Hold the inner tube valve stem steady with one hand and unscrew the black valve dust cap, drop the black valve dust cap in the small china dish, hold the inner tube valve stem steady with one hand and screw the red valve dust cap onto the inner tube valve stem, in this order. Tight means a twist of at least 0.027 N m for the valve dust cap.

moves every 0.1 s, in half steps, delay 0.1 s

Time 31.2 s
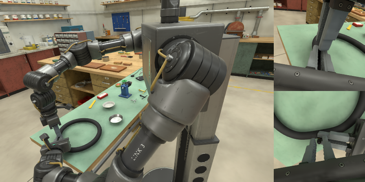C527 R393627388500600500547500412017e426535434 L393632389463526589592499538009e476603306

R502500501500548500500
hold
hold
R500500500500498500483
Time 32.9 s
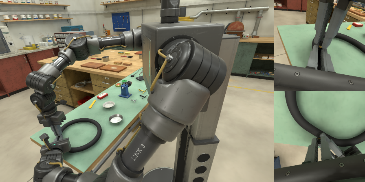C527 R393627388500600501600500496009e426528432 L393632389463526589592500538009e476603306

R503498499500382500500e497498501
R500498500500384500500e499502502
R501500498500382500500e500500500
R501498498498382499500e498498504
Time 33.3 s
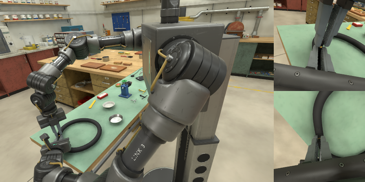C527 R393627389500600501570500571009e426526431 L393632389463526589593500538009e476603306

R503498499498382499500e498498504
R503498499500382500500e499500502 Le500498500
R502500501500382500500e499500502
R503502499501382498500e500506500
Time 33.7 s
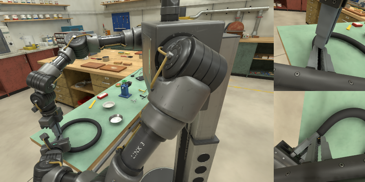C527 R393627389499600501494499600009e427526431 L393632389463526589593500538009e476601306

R501498498501384498500e501500498
R501500498498382499500e498500504
R502498501498382499500e500498506
R502498501500382500500e501500503
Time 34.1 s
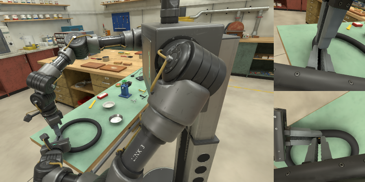C527 R393627388500600500422500563009e427526431 L393632389464526589593500538009e476603306

R502500501500382500500e497502503
R500500500501382498500e498500499
R500500500501382498500e500496500 Le500500500
R502498501500382500500e499494502
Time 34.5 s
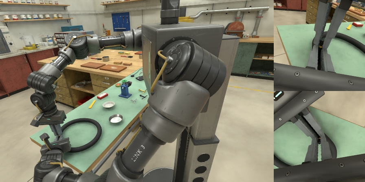C527 R393627388500600500401500484009e426526431 L393632389463526589592499538009e476603305

R502498501500382500500
R502502501501390498500
R500498500501428498500
R500498500500470500500
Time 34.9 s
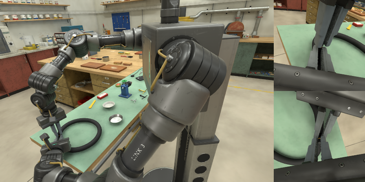C527 R393627388500600500441500419009e427524430 L393632389463526589592499538009e476603306

hold
hold
hold
hold
